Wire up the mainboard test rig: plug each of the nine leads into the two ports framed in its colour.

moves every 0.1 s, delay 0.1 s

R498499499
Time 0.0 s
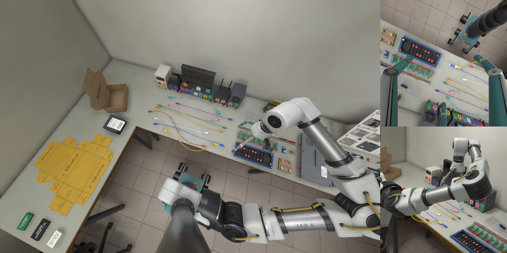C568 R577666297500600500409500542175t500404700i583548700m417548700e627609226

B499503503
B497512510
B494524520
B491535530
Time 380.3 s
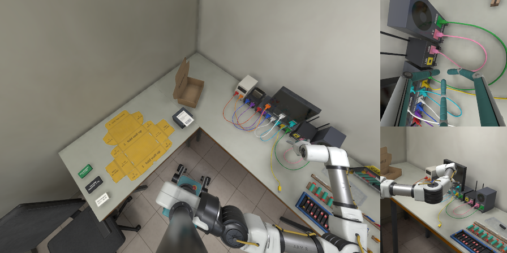C568 R673708301541585533422552465023t500482700i516509699m484509700e634645188

R493493480497521512500e502493507
R494494480496522511500e501493509
R494494480495522510500e501494511
R494494481495522510500e500494510
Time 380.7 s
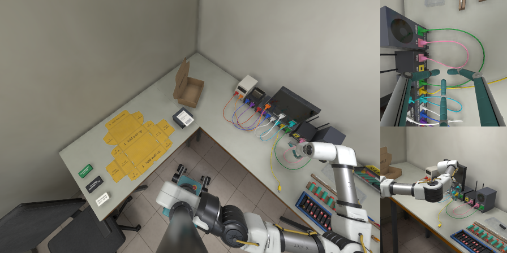C568 R671707294536591521409539484023t500482700i516509699m484509700e635643190

R494494482495522509500e501493511
R494495482495523508500
R494495483495523508500
R494496483494523507500
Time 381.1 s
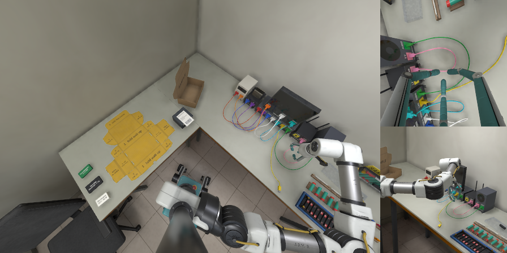C568 R669706287529595507404529506023t500482700i516509699m484509700e635641194

R494496483494523506500
R494497483493523505500
R494497484493523504500
R494498484492523504500
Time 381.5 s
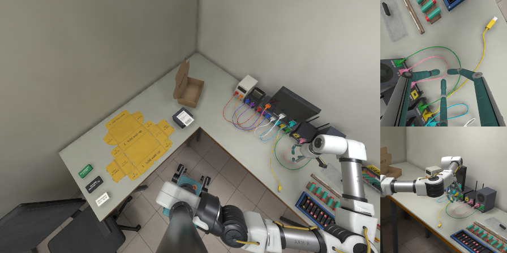C568 R667706280523597494407524529023t500482700i516509699m484509700e635639197

R494499484492523503500
R494500484492523502500
R493501484491523501500
R493501484491523500500
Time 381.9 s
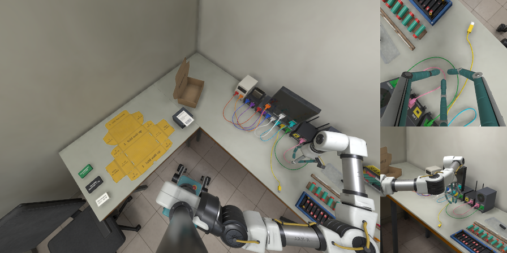C568 R665706274516597480417524550023t500482700i516509699m484509700e635638201

R493502485491523500500
R493504484490523499500
R492505484490522498500
R492505485490522497500
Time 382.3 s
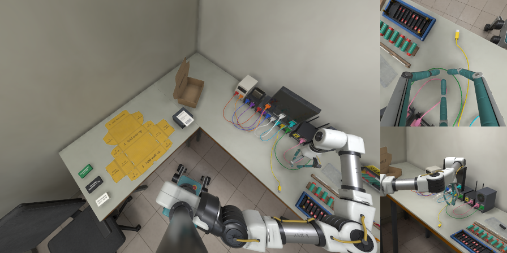C568 R663707268509594466433530567023t500482700i516509699m484509700e635638206

R492506485489522497500e500497515
R492507485489522496500
R491508485488521495500
R491510484488521495500
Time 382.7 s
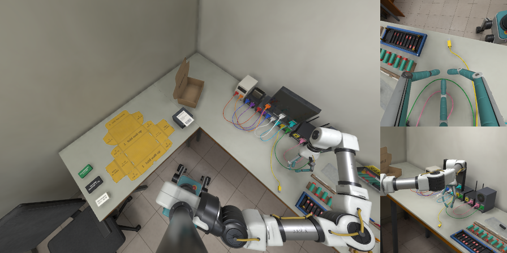C568 R660709262502589454452541578023t500482700i516509699m484509700e635637210

R490511484488520494500
R490512484488520493500e499499514
R490512483487520493500e498496515
R490512483487519492500e498495517
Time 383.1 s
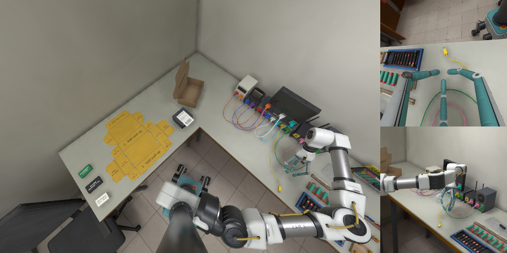C568 R657713256496581442474555579023t500482700i516509699m484509700e635638214

R489513482486519492500e498499516
R488514480486518491500e499502514
R487515479486517491500e499503513
R487515478487515491500e499503510
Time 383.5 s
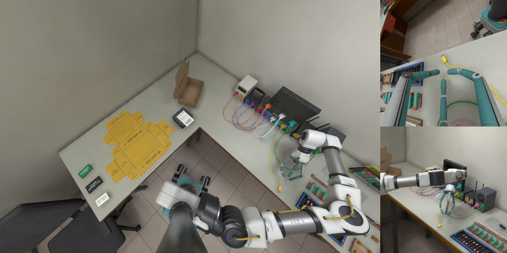C568 R653717249489572431496569573023t500482700i516509699m484509700e635637218

R488514480490512492500
R489512482493508494500
R491509485
hold
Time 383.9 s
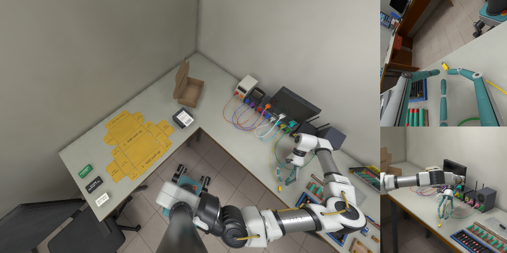C568 R650721243486565425511576564023t500482700i516509699m484509700e635638218

hold
R498499499500501500500
hold
hold
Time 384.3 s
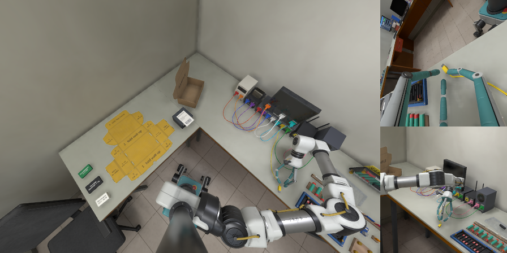C568 R649722242485564425513576563023t500482700i516509699m484509700e635639217

R498498499501495506500
R498498499502490513500
R498498499504486518500
R499499499504485519500
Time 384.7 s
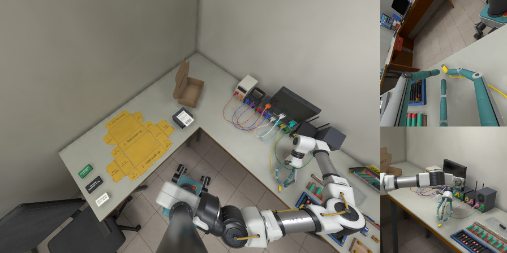C568 R649722241485564425502576565023t500482700i516509699m484509700e635639217

R499499499505485519500
R499498499504485520500
R499498499505485520500e500500504
R499498499505484520500
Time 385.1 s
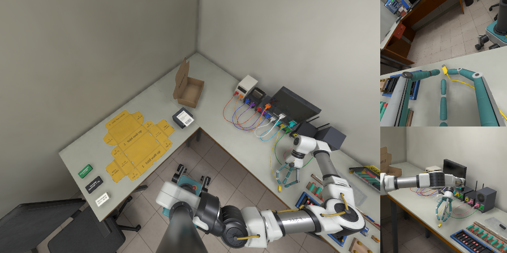C568 R649722241483564425474570566023t500482700i516509699m484509700e635640217

R499498499505484519500
R499498499505484519500
R499499499504485519500
R499499499504485520500
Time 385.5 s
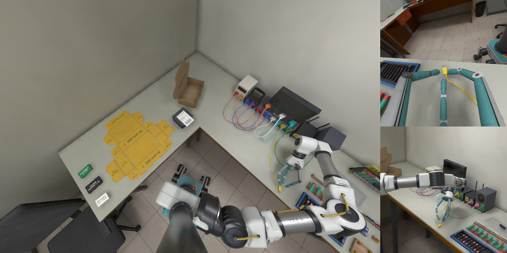C568 R649722241482565426448558563023t500482700i516509699m484509700e635639216

R499499500505485520500e499499505
R499498500505485520500
R498498499506485519500
R498499499505484519500
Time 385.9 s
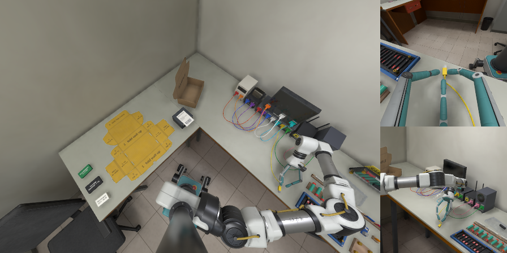C568 R649722241480564426426540555023t500482700i516509699m484509700e635639217

R499499499506484519500
R499498499505484519500
R499498499506485519500e500500504
R499498499506485519500
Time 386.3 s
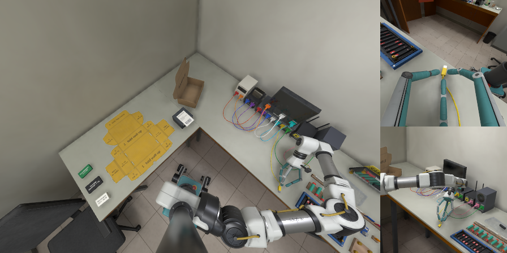C568 R649722241479564426411519542023t500482700i516509699m484509700e635640217

R499498500506485519500
R499499499506485519500
R498499499505485520500
R498499499506484520500
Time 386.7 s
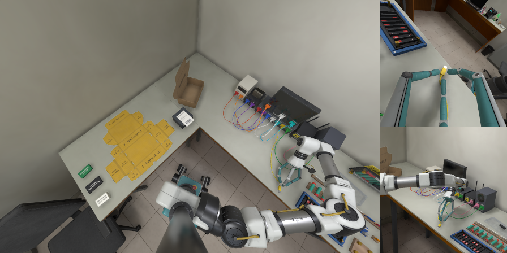C568 R649722241477565427404496526023t500482700i516509699m484509700e635640217

R498498499506484519500e500501504
R499498499506485519500
R499498498506486517500
R499498497505488515500e500500503
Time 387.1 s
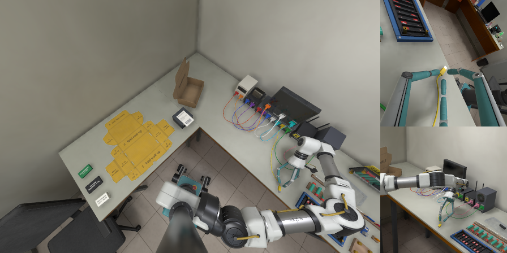C568 R649722241476564427404473508023t500482700i516509699m484509700e635640217

R498498497504492510500
R498498498502495506500
hold
hold
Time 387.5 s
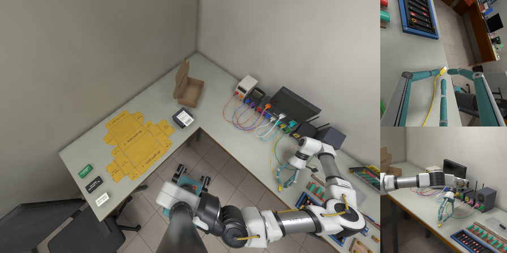C568 R648722241475564428408462498023t500482700i516509699m484509700e635639217

hold
hold
R496500492500501499500
R493502486
R492507483500502500500
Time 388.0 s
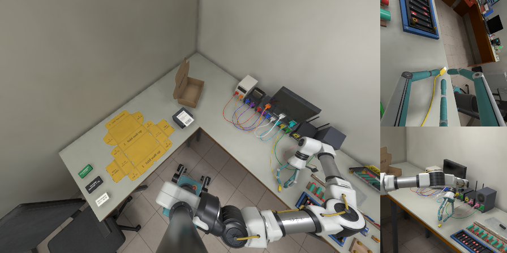C568 R648722239475564427408462498023t500482700i516509699m484509700e635639214

R493510486e502512488
R496513491e502514495
R497512495
R498508497
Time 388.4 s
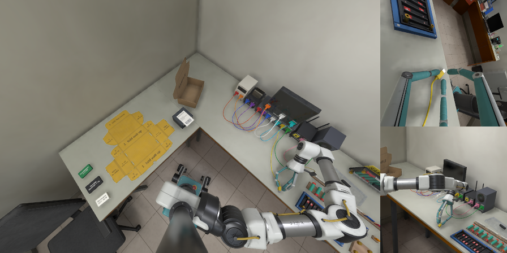C568 R646726235474564428408461499023t500482700i516509699m484509700e636643211

R498504499t500503500i498499500m503498500
Rt500505500i496498500m505497500
R499500500t500505500i496498500m505497500
R499500500t500501500i499500500m502499500
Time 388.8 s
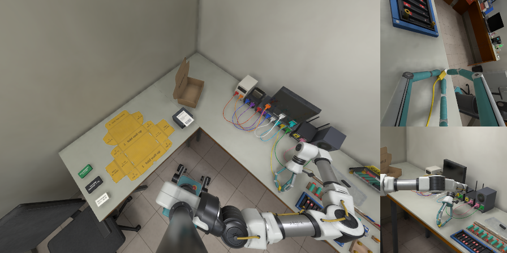C568 R646728235474564428408461499017t500485700i513507699m487507700e636643211

Rt500505498i495497498m507495497
Rt500510496i490494495m512492494
Rt500512495i487493494m515490493
R498497499m513488494
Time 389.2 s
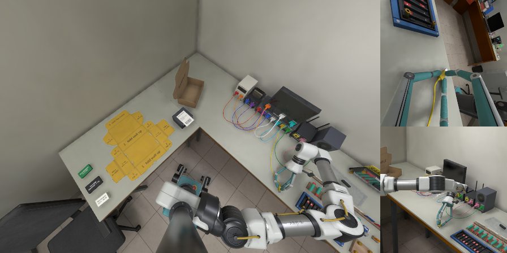C568 R646728235474564428408461499007t500488699i504502696m491509699e636643211

R498496499t500511496i494497498m512486494
R498493499t500511497i495497499m512485494
R498490499m511484494
R499487499
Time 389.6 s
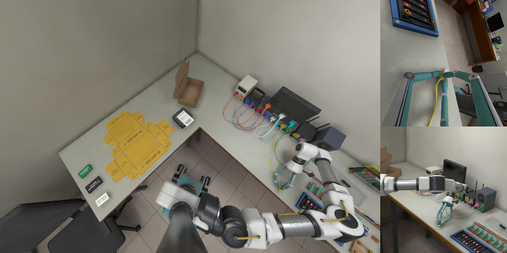C568 R646727235474564428408461499005t500488699i502501695m491508699e636643210

R499485499t500509497i498500499m509486495e499491502
R499483500i499500500m509487495e498486504
R498482500t500509497i499501500m508487495e498484505
R498485500m509486495
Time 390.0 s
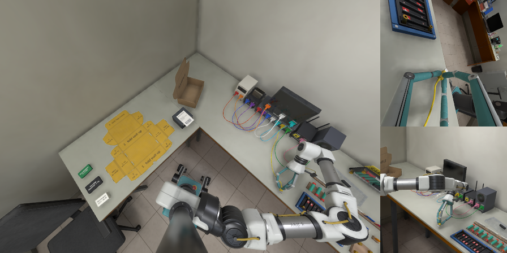C568 R646723235474564428408461499006t500488699i502501696m490508699e635639210

hold
hold
hold
hold
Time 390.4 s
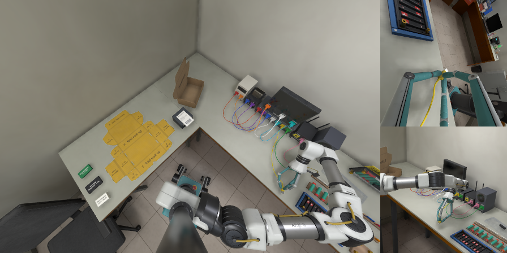C568 R646720235474564428408461499006t500487699i502502696m490507699e635637210

R504495503t500510497i498499499m509485495
R509492508501500500500
R514489513505495502500
R516487516510490504500i498498499m511486494
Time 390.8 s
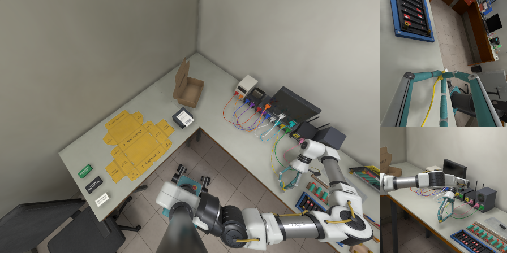C568 R649719237474565429408461498006t500487699i501501695m489507700e635637212

R517487517514486506500e499499499
R515488517516484507500i499500500m510486494e500504493
R514490517516482506500
R512491516516481506500
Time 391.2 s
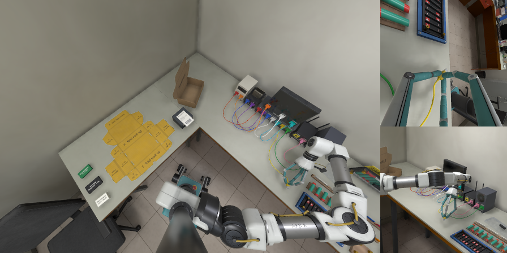C568 R655716244481575436413457475006t500487699i501501695m489507699e635636210

R510491516516481505500t500509497i500501500m510487495
R509492515516480505500
R508493514515480504500
R507493514514479504500i499499500m510488495
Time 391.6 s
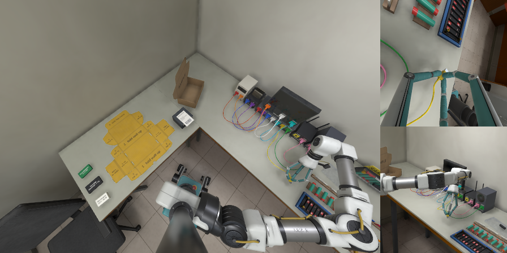C568 R659715250489584447424459449006t500487699i502502695m489507699e635636206

R507494514513479503500
R507494514513479502500
R506495513513478502500
R506495512513478501500i500501500m509487495
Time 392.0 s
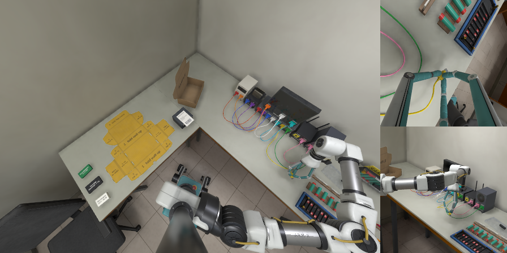C568 R663714255498591459441465427006t500487699i502501696m489507699e635636201

R505495512512478500500t500508498
R505495512511478499500m509488495
R505496512511477499500i500499499m510489495
R504497512510477498500m509489495
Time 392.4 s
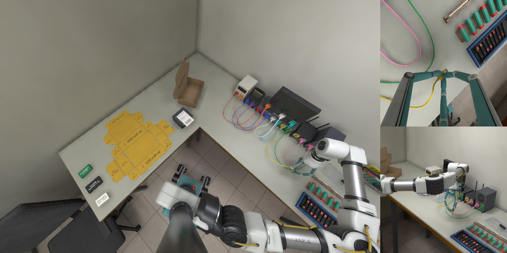C568 R666713260507596472462476411006t500487699i502502695m489507699e635638195

R504497512510477497500t500508497i501500500
R504497513509477496500
R504497513509476496500t500509497i499500500m510489495
R504498512508476495500t500511496i497498499m512487494
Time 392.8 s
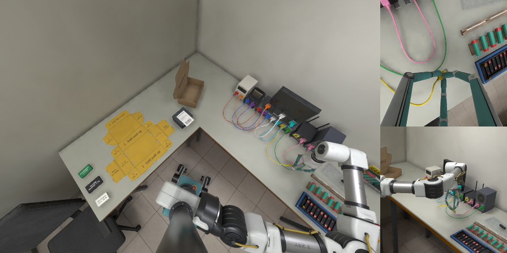C568 R668713266516598485486487402006t500487699i502501695m489507699e634640190

R504498512508476494500t500512496i496498499m513486494
R503499512507477493500t500511497i498499499m512486494
R503499513507477493500t500510497
R503499513506477492500
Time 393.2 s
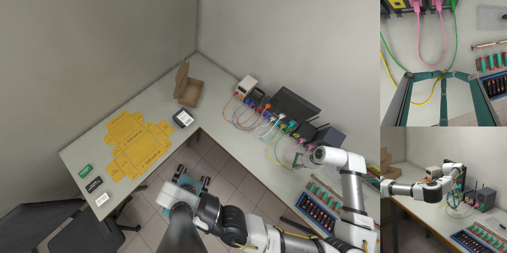C568 R670713271525597499513495401005t500487699i501501695m489507699e633644184

R503500513506477491500t500509497i500501500m510487494
R503501513505477490500
R503501513505477489500
R502501514504477489500i498498500m511487495
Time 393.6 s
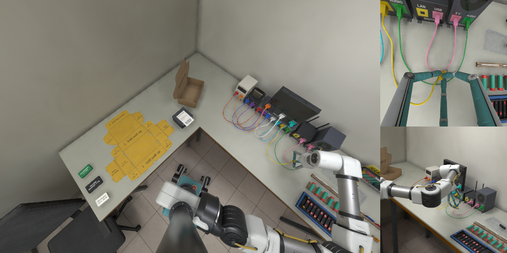C568 R673713276534593512538498407006t500487699i501501695m489507699e632647179

R502502514504478488500
R502502515503479487500
R502503515503479486500i499500499m510486494
R502503516502479486500i500501500m509487495
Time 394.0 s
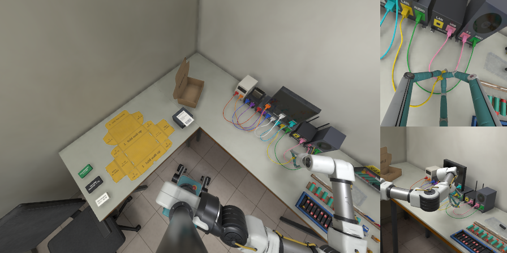C568 R674714282542587525559494419005t500487699i501501695m489506699e631651176

R502504516502479485500t500508498i501502500m509488495
R501505517502480485500
R501505518501480484500i501500500m509489495
R501506519501481483500
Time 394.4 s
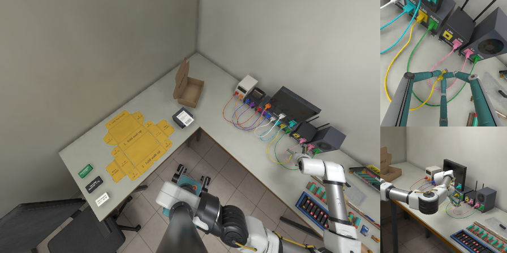C568 R676716289549579537574484435007t500487699i502502696m489506699e630653173

R503507521500482482500
R504507523500482482500
R506507526500484483500
R507507529500487485500
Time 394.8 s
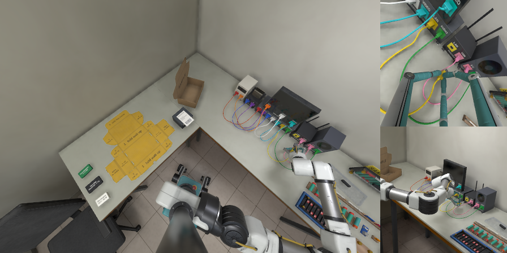C568 R678718297555568547581468451006t500487699i502502695m489506699e631653175

R509507531500491490500
R511507531
R512505528
R513503524
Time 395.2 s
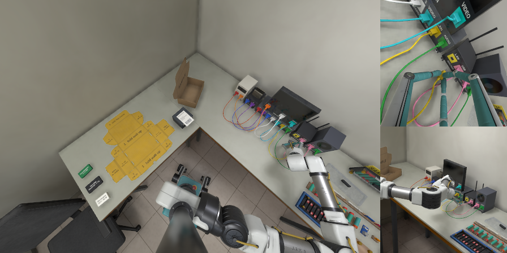C568 R682720307557564552582461457006t500487699i502502695m489506699e634649184

R511502519
R510501515
R506500510
hold
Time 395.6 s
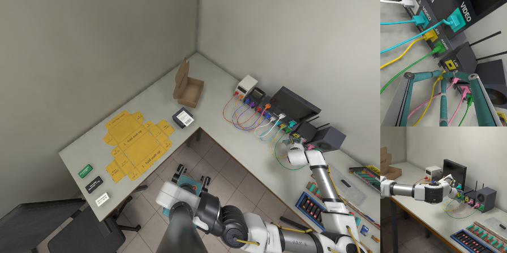C568 R686721313557564552582461457006t500487699i502502695m489506699e635647190

hold
hold
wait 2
R501497502
R503496505
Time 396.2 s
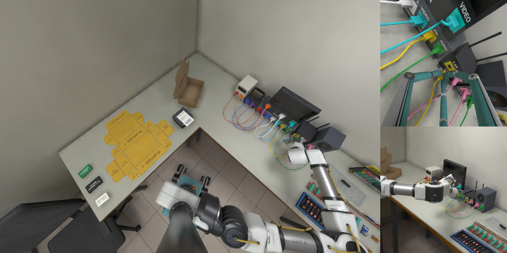C568 R687721314557564552582461457006t500487699i502502695m489506699e635646191

R505496507
R505497507
R505498506
R504498505
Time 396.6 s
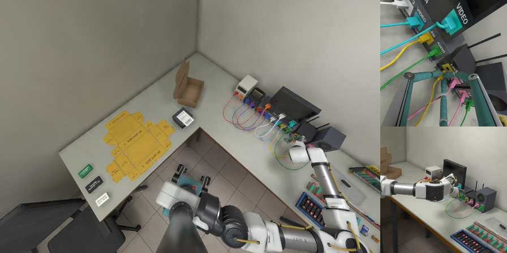C568 R689721316557564552582461457006t500487699i502502695m489506699e635645194

hold
hold
hold
R500499500
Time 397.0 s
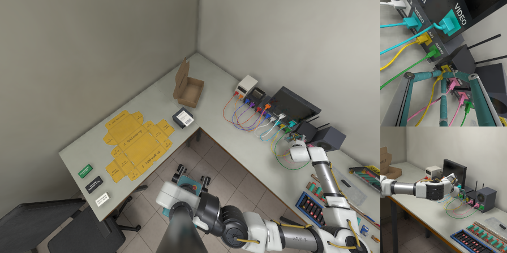C568 R689721317557564552582461457006t500487699i502502695m489506699e636645195

Rt500509497i499499500
hold
R501499501
R503498503499500500500
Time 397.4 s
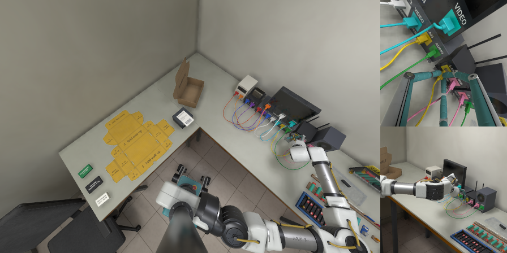C568 R690721317557564552582461457006t500487699i502501696m489506699e636645195

R504498504t500514495i494497497m514485493
R506497506t500517494i490494495m518482491
R506498506499499501500
R507498506t500517494m519482490
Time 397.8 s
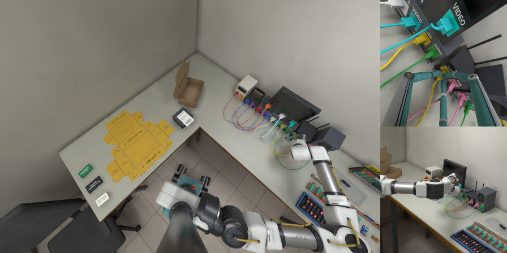C568 R691720318556565551582461458005t500487699i500500694m488505699e636645197

R508498507499499501500
R509499508
R509499508i494497498m520485491
R507500506
